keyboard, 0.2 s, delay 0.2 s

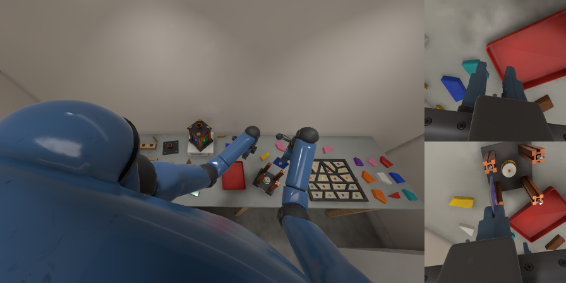R 383 688 341, -1 100 1, -59 0 -81, 2. L 210 789 425, 4 100 -2, -59 0 -81, 24. Base. Camera 945, 0 83 56, 100 0 0

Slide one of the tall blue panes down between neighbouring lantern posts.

R> d1 f9 s1 i1 j1 x1
